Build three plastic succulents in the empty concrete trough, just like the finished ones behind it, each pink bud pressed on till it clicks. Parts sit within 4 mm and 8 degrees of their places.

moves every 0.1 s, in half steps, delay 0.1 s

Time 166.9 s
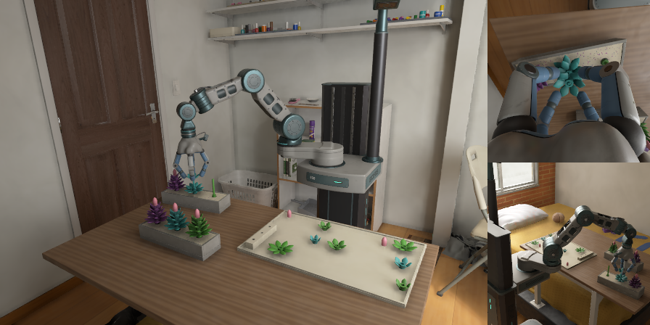C518 R442620587501600500513500401053t500465657i536500657m500537657r466500657e506529609

R500528500
R500518500
R500512500
hold
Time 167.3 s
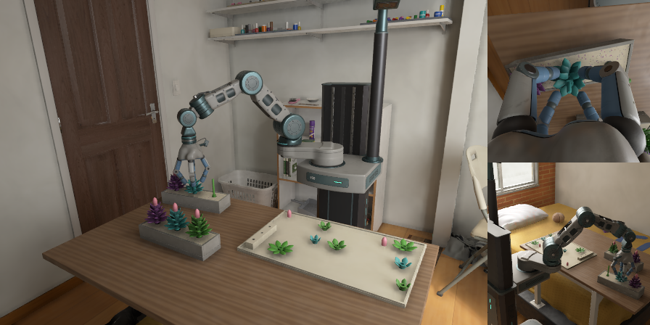C518 R442626587501600500513500401053t500465657i536500657m500537657r466500657e504531609

R500504500r501500500
Ri499500500m500499500
Rt500499500i501500500m500501500r499500500
Rt500496500i504500500m500504500r497500500
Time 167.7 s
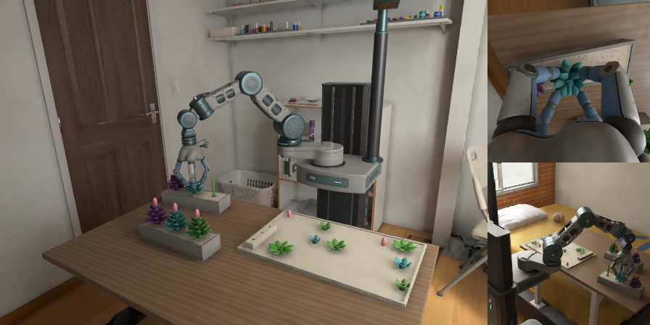C518 R442627587501600500513500401053t500465657i536500657m500537657r465500657e504531608

Rt500495500i505500500m500505500r495500500
Rt500495500r495500500
Ri502500500m500502500r496500500
hold
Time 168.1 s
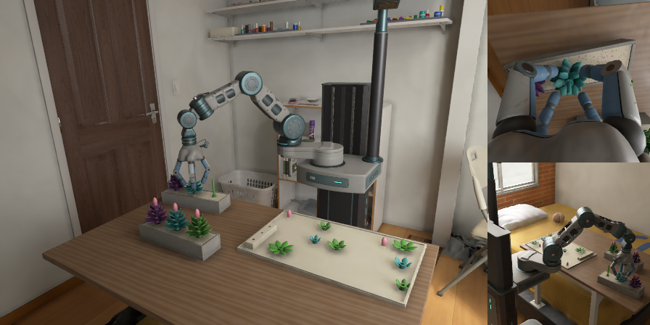C518 R442627587501600500513500401062t500460658i540500657m500541658r461500658e504531608

hold
hold
R502484499
R505466497t500504500i497500500m500496500r503500500
R518448487500502500500t500502499m500497499r503500499
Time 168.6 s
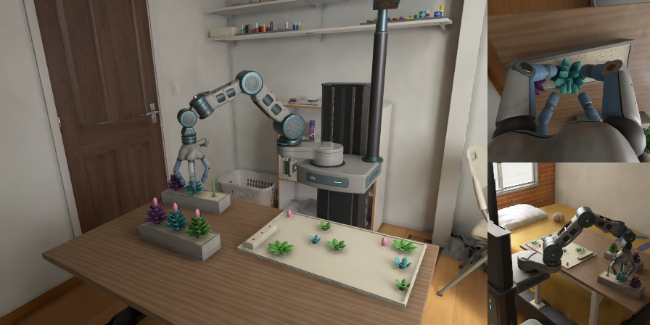C518 R442624587501600500513500401063t500459658i541500657m500541658r459500658e504531608

R535438473500504500500t500503500i497500500m500497500r503500500
R558448453500506500500m500498500r503500500
R577466438501508497500t500499500i500500501m500501500r499500500
R586486433501510497500t500501500i497500500m500498500r502500500
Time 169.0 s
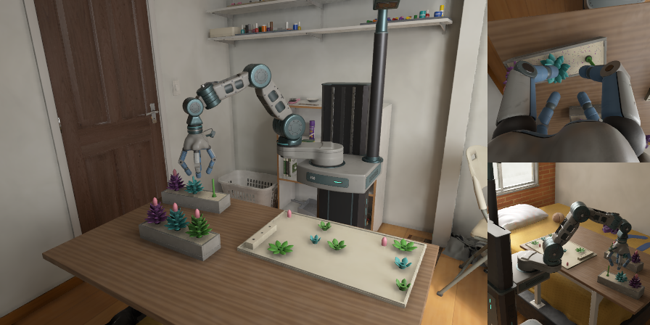C518 R452613580500600500510500400057t500462657i538500657m500538657r463500657e512524608

R587498430499510498500i499500500m500499500r500500501e546482488
R590506431499510498500m500499500r501500500e541486488
R588510432499510498500i501500500
R589512429499510498500
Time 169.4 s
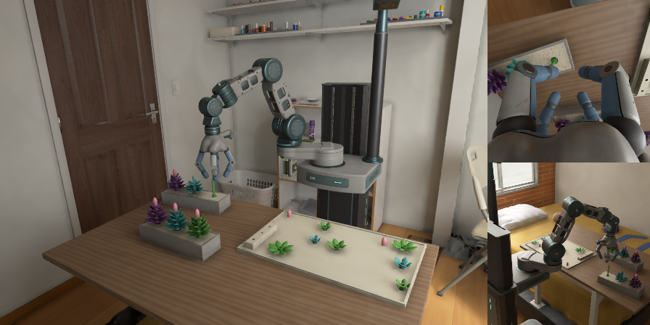C518 R471613565501600500502500400055t500463657i537500657m500537657r463500658e523520605

R589512429499510498500
R588512432499508498500
R588512432499508498500
R588512432499510498500
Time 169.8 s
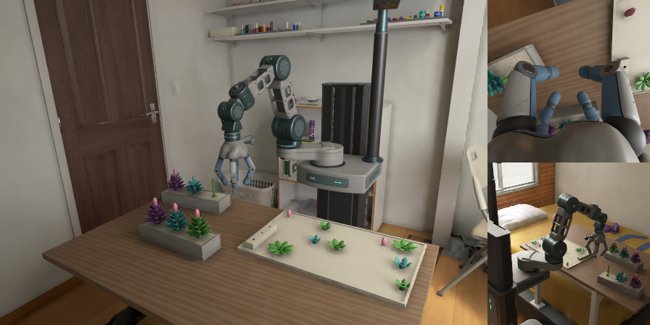C518 R490616550501600499495499400055t500463657i537500658m500537657r463500657e531517600

R587512430499510498500
R588512432501510497500
R588512432501510497500
R587512430499510498500
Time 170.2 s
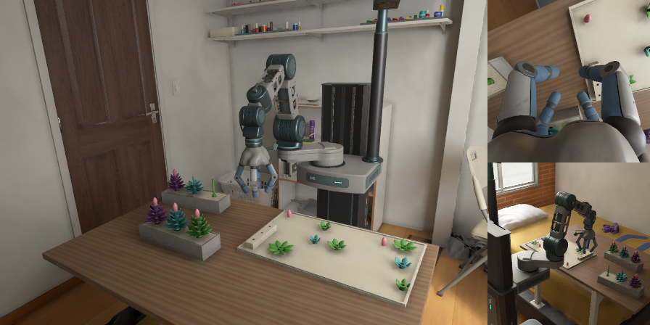C518 R509618535502600499487500401055t500463657i537500658m500537657r463500657e536516592

R588512432499508498500
R588512432499508498500
R589512429499510498500e520510450
R589512429499510498500
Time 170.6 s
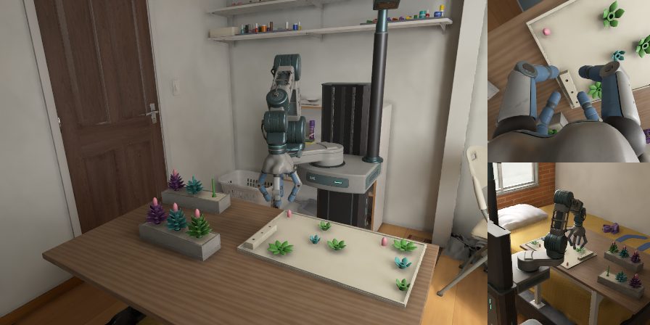C518 R529621520503600499480500402055t500463657i537500658m500537657r463500657e541517581

R588512432499510498500
R588512432499510498500
R588514432499508498500
R587512430499508498500
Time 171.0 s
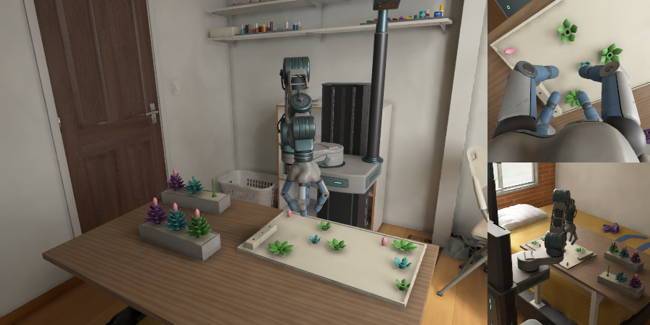C518 R548624506503600499473500404055t500463657i537500658m500537657r463500657e547519569

R587512430497510499500
R588512432497510499500
R588512432499510498500
R587512430499510498500
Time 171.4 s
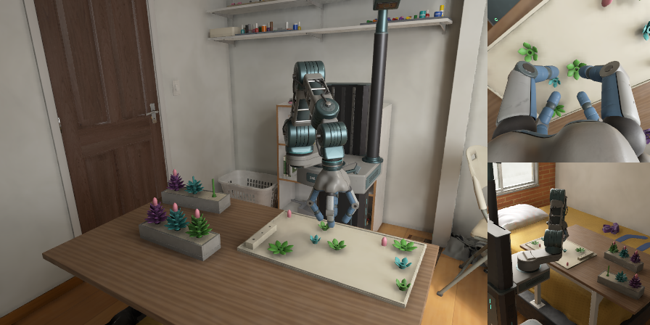C518 R567627491504600498466500406055t500463657i537500658m500537657r463500657e556523555

R587512430499508498500
R588512432499508498500
R588514432497510499500
R588516432497510499500e553542443
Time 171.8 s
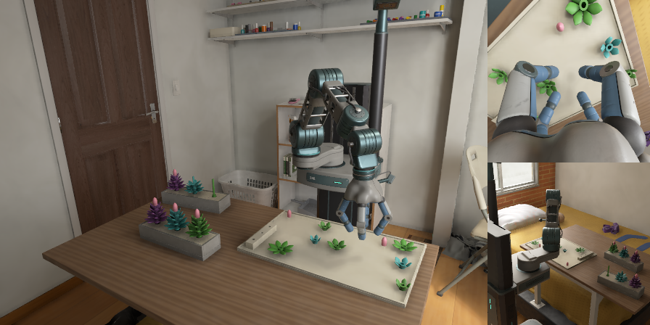C518 R586629476505600498459500409055t500463657i537500658m500537657r463500657e567529540

R584520434499510498500
R571528443499508498500
R557534454497506499500
R534534471
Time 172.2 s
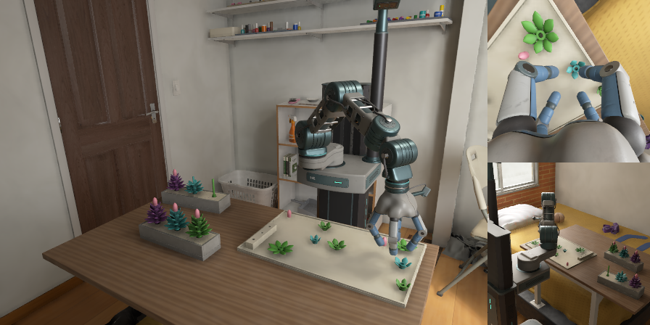C518 R603635463505600498453501412055t500463657i537500658m500537657r463500657e579538528

R515530487
R504518495
R502506499500500500500
hold
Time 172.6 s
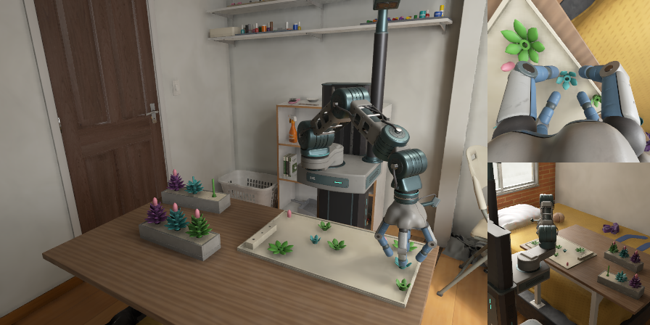C518 R607640460505600497452500412055t500463657i538500658m500537657r463500657e583543523

hold
hold
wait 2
R501506502
R501512502499500498500
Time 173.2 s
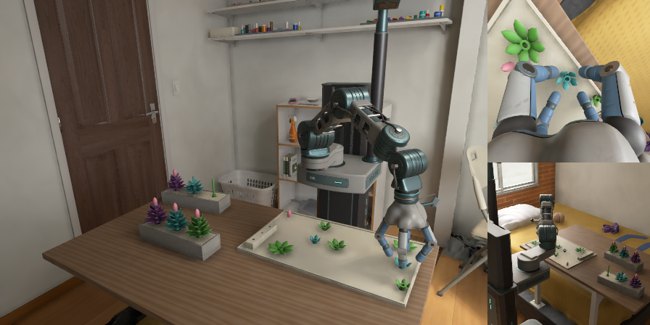C518 R607640460505600497452500412055t500463657i538500658m500537657r463500657e583543523

R501518502
R498520501
R500518500
R500512500
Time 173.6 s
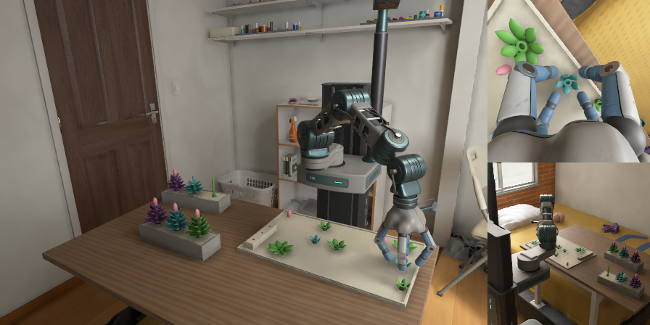C518 R607644460506600497452500412055t500463657i538500658m500537657r463500657e583545523

hold
hold
Rt500505500i495500500m500496500r505500500
hold
Ri495500500m500496500
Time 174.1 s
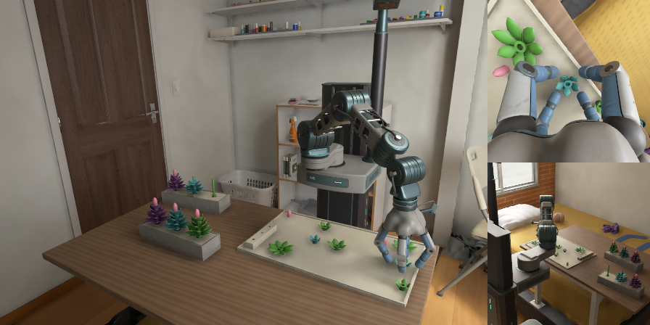C518 R607645460506600497452500412054t500464657i537500658m500537657r464500657e583545522

Rt500505500i495500500m500496500r505500500
Ri495500500m500496500r505500500
Rt500505500i495500500m500496500r505500500
Rt500499500i495500500m500501500r505500500
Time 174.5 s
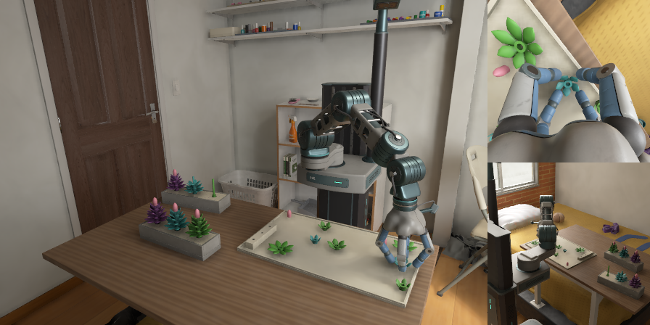C518 R607645460506600497452500412043t500470657i531500658m500532657r470500657e583545522

Rt500501499i498500499m500498499r501500499
Rt500502499i497500498m500497499r502500499
hold
Ri497500499
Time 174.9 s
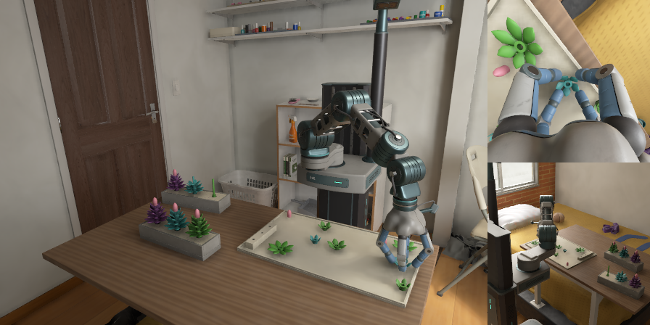C518 R607645460506600497452500412042t500470657i530500658m500531657r471500657e583545522

hold
hold
R500484500
R497466502
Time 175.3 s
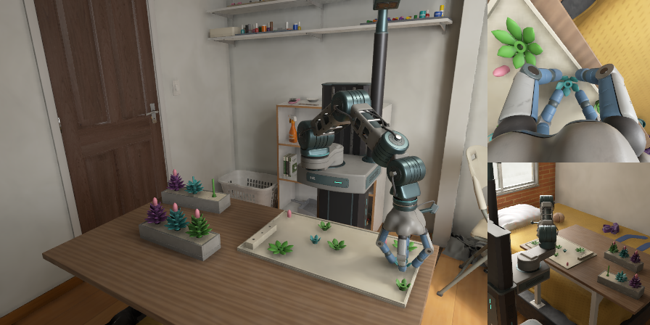C518 R607645460506600497452500412042t500471657i530500658m500531657r471500657e583545522

R483452514500498500500
R463448528500496500500
R439454546500492500500
R422468561500490500500
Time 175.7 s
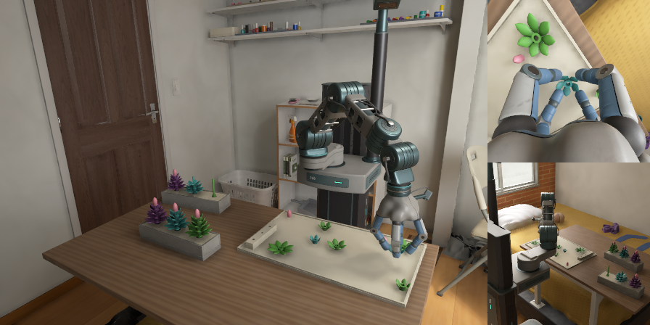C518 R602635464506600496454499411042t500471657i530500658m500531657r472500657e580539527

R415478569501490502500
R415484569503490501500
R414488567503488501500
R412488568502488499500
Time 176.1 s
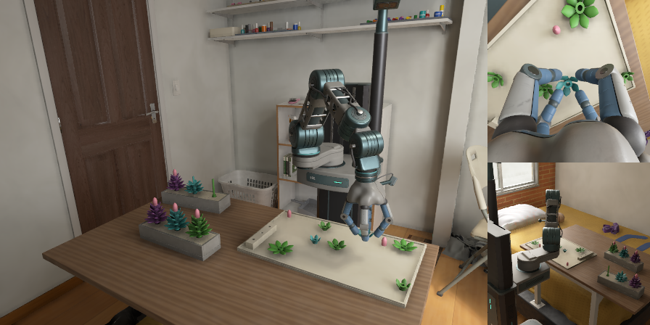C518 R583630478506600497461499408042t500471657i530500658m500531657r472500657e568530540

R413486570500488500500
R412486568501490502500e448480566
R412486568503490501500
R412488568503488501500
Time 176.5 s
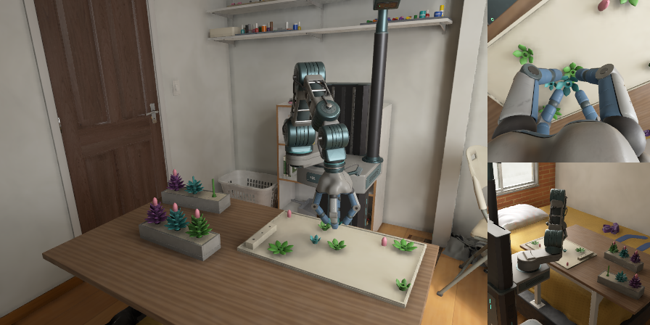C518 R564627493505600497469499405042t500471657i530500658m500531657r472500657e556524554

R415488569502488499500
R415486569500490500500
R412486568501490502500
R412488568501488502500
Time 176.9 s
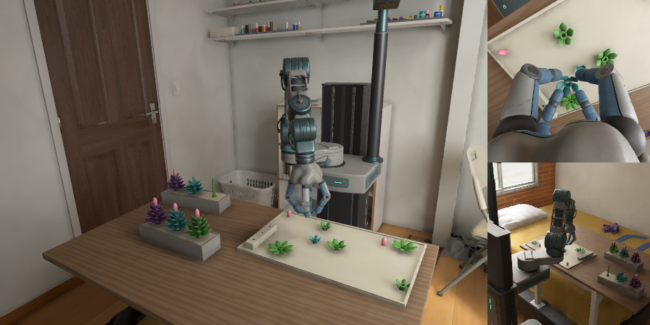C518 R545624508506600497478499403042t500471657i530500658m500531657r472500657e547520568

R414488567503488501500
R412486568502490499500
R412486568500490500500
R412488568501490502500
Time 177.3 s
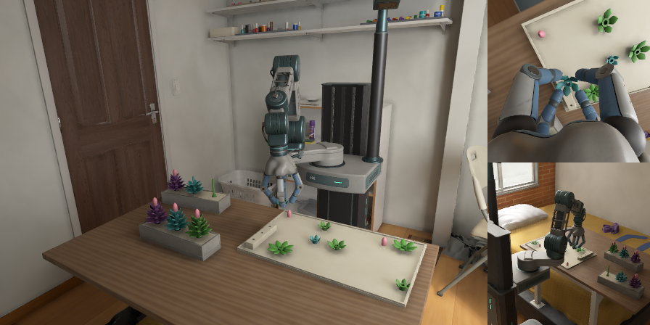C518 R526622523506600498486499401042t500471657i530500658m500531657r472500657e540518580

R414488567501488502500
R414488567500488500500
R412486568500490500500
R412486568501490502500
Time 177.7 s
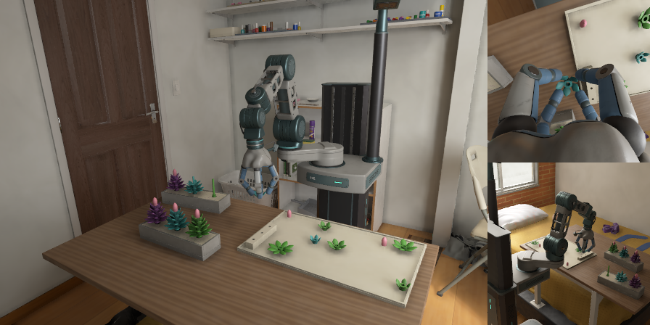C518 R507619537506600499495499400042t500471657i530500658m500531657r472500657e535517591

R414488567503488501500
R414488567501488502500e470508533
R414488567501490502500
R415486569501490502500
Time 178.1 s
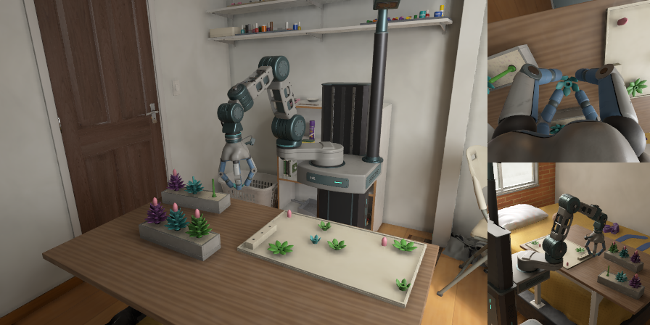C518 R488616552506600500504499400042t500471657i530500658m500531657r472500657e529518598

R414486567501488502500
R414488567502488499500
R412488568500490500500
R412488568501490502500
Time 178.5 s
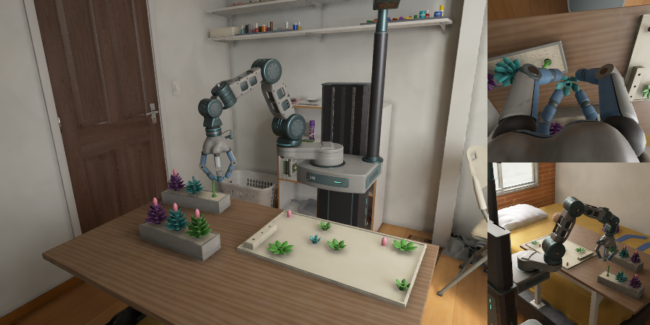C518 R470613567506600501512500401042t500471657i530500658m500531657r472500657e522520603

R414486567501490502500
R416488566500490500500
R423494560500490500500
R436500550499492503500
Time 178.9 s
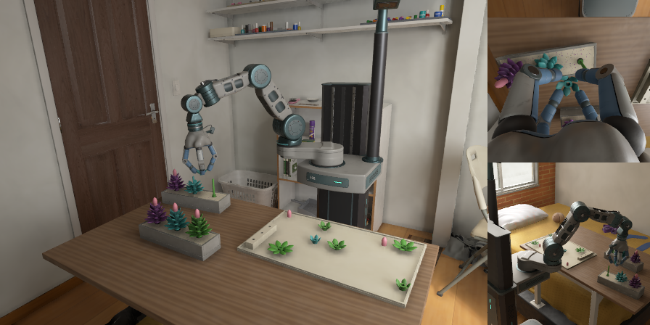C518 R451611581506600501520500402042t500471657i530500658m500531657r472500657e512525607

R458510531499494503500
R476516518
R490512506
hold
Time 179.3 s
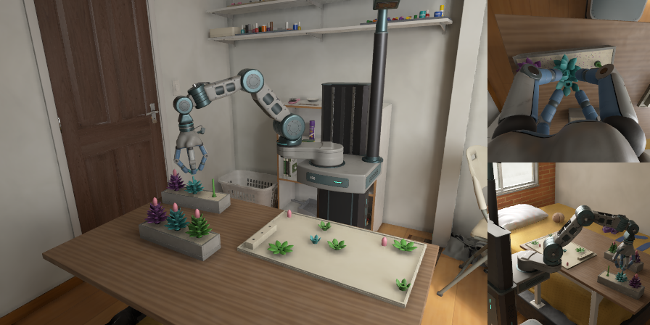C518 R443613588506600501523499403042t500471657i530500658m500531657r472500657e505529609

R502500499
hold
hold
hold
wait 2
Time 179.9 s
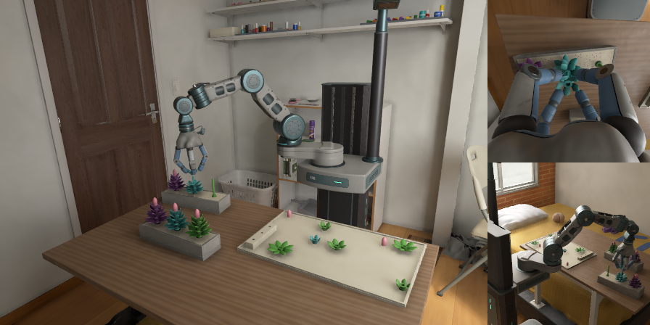C518 R443613588505600501523500403042t500471657i530500658m500531657r472500657e505529609

R500502500500498500500
R500506500
R500510500
R500510500
R501510502
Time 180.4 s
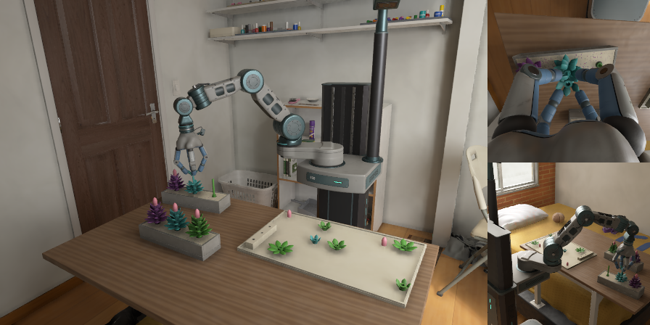C518 R443614588505600501524499403042t500471657i530500658m500531657r472500657e505529609

R501512502
R500516500
R500520500
R500524500
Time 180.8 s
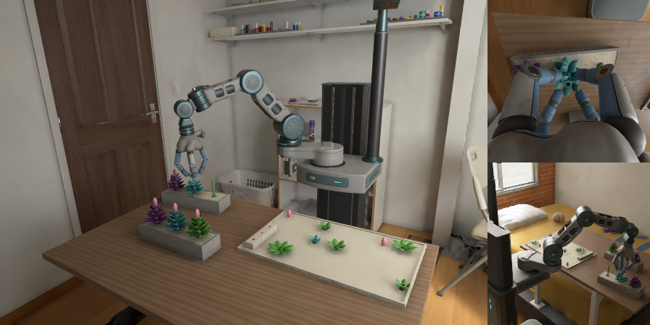C518 R443617588505600501524499403042t500471657i530500658m500531657r472500657e504530609

R500526500
R500520500
R500512500
R500506500
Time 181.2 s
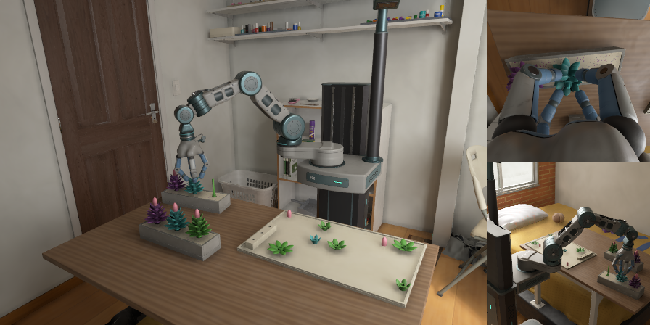C518 R443622588506600501524500403042t500471657i530500658m500531657r472500657e503531608

R500504500i498500500r501500500
Rt500501500i499500500m500499500
Rt500499500i501500500m500501500r499500500
Rt500497500i503500500m500503500r496500500
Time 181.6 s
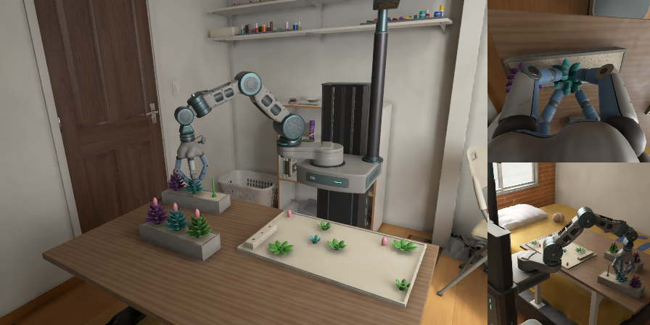C518 R443623588505600501524500403042t500470657i530500658m500532657r472500657e503532608

Rt500495500i505500500m500505500r495500500
Rm500504500
Rm500501500r496500500
hold
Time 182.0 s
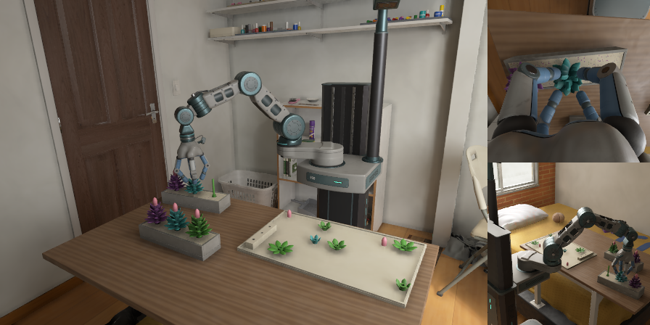C518 R443623588505600501524500403050t500466657i534500658m500536658r467500658e503532608

hold
hold
R502486499e507500508
R505468497i498500499r501500500
R517452486499498503500t500502499i496500498m500497499r503500499
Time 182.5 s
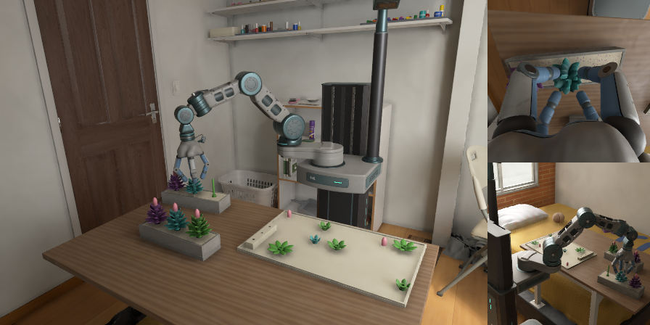C518 R443621588505600501524500403051t500465658i535500658m500535658r465500658e503532609

R533448470t500503500i497500500m500497500r503500500
R556462452501498502500t500501499i497500499m500498499r502500499
R574482440500496500500t500501500m500499500
R582498430500496500500t500501500m500498500r502500500
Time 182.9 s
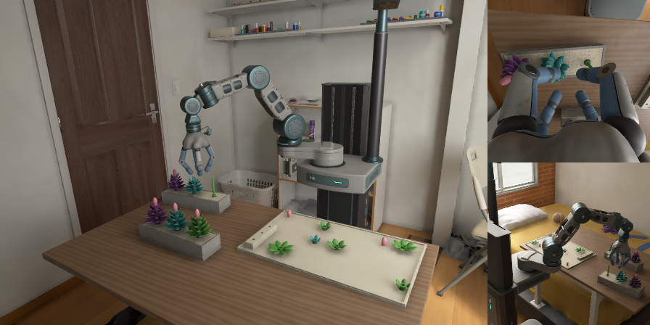C518 R452612580503600501525500403046t500467657i532500657m500533657r468500657e511526608

R584508429498496501500i499500500
R584514429498496501500
R582516430498496501500t500499500i501500501m500500501r499500500
R582518430498496501500t500500501m500501500
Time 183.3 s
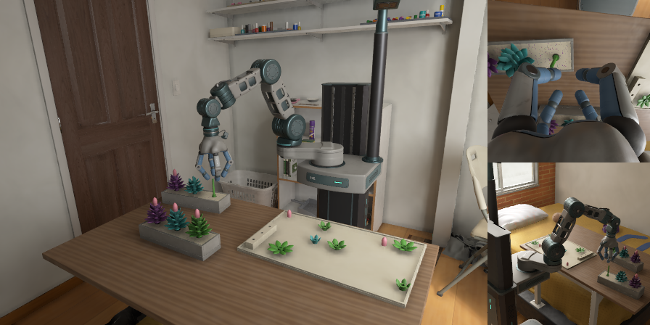C518 R470614565502600500528500404044t500468657i531500657m500531657r469500657e521520604

R583518432498496501500m500501500
R583518432498496501500
R582518430498496501500
R582518430501494502500e522500469
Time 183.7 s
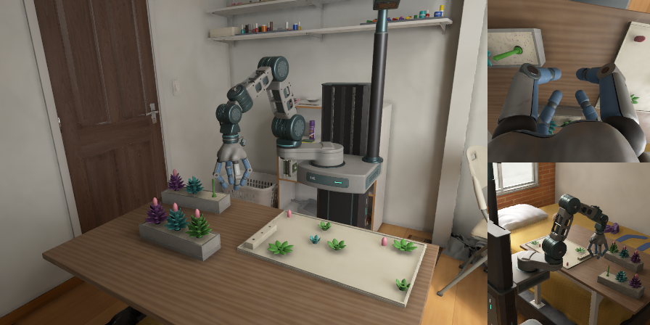C518 R488618550501600499531499405045t500468658i532500657m500532657r468500657e529518599

R582518430501496502500t500500499
R582518430498496501500
R582518430498496501500
R583518432498496501500
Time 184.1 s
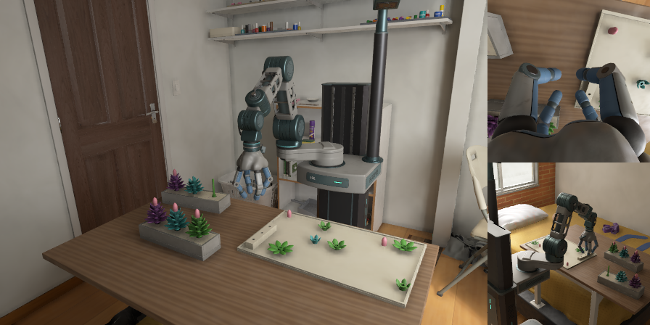C518 R506622535499600499534500406045t500468657i532500657m500532657r468500657e534518591

R583518432498496501500
R582518430498496501500
R582518430499496503500
R582518430499496503500
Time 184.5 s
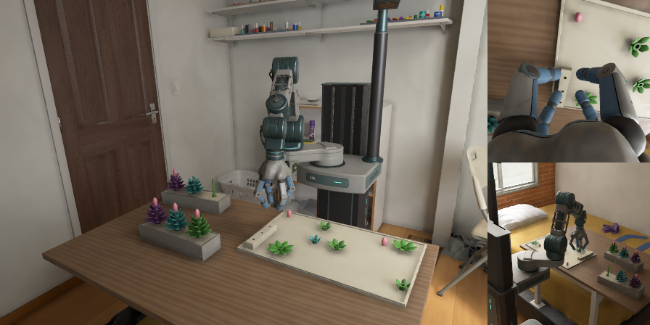C518 R524626520498600499537500407045t500468657i532500657m500532657r468500657e539519580

R582518430498496501500
R581522431498496501500
R578526435499494503500
R567532444e530526444
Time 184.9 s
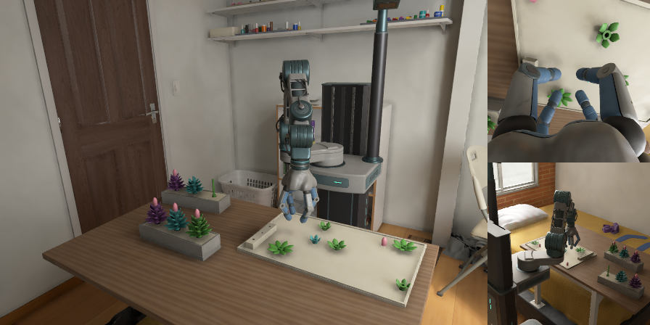C518 R542631506496600498540500408045t500468657i532500657m500532657r468500657e546522566

R551536457
R530536476
R514530488
R504518495498498501500
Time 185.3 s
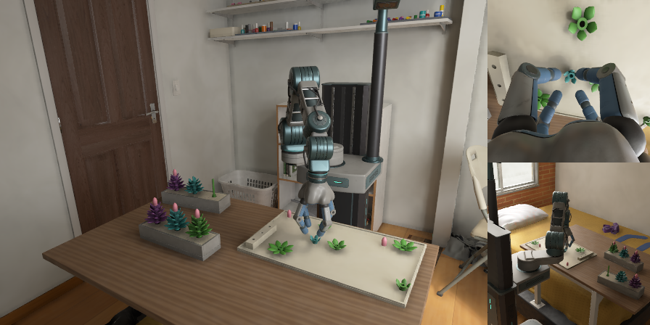C518 R552638497495600499541501409045t500468657i532500657m500532657r468500657e552527555

hold
hold
hold
hold
hold
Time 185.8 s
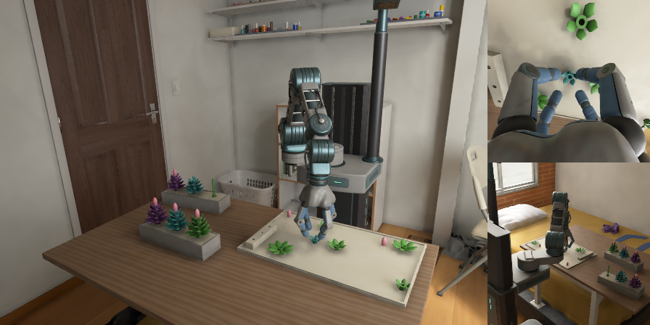C518 R552640497495600498541500409045t500468657i532500657m500532657r468500657e552528554

hold
R499506503
R499514503499502498500
R500520500
R500520500
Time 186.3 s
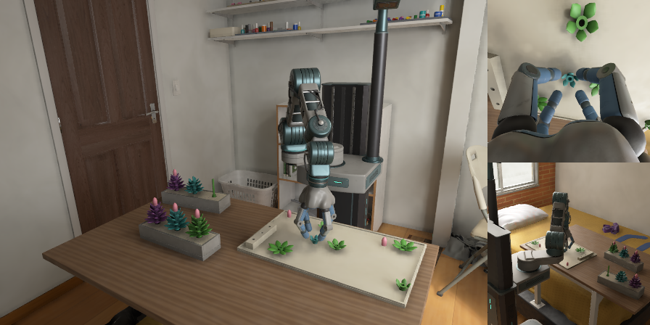C518 R552642498496600498541500409045t500468657i532500657m500532657r468500657e552528553

R500516500
R500512500
R500506500
R500502500
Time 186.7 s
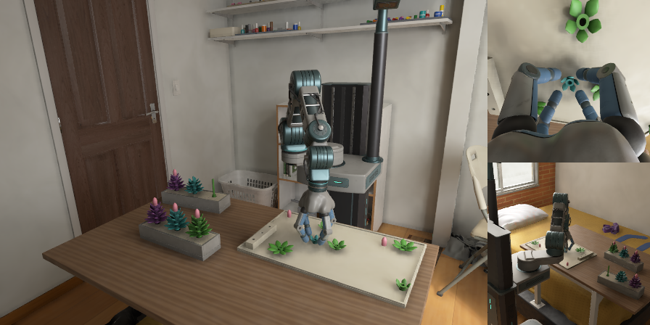C518 R552645497496600498541500409045t500468657i532500657m500532657r468500657e552530551

hold
Rt500504500i495500500m500495500r504500500
hold
Rt500504500i495500500
Rt500504500i495500500m500495500r504500500
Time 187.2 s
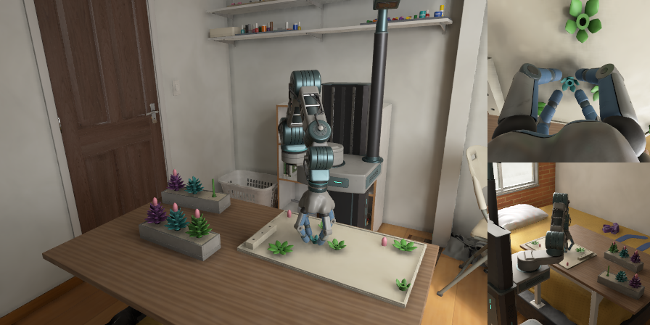C518 R552645497496600497541499409039t500471657i529500657m500529657r470500657e552530551

Rt500504500i495500500m500495500r504500500
Rt500504500i495500500
Rt500499500i495500500m500501500r504500500
Rt500501500i499500499m500498499r499500500
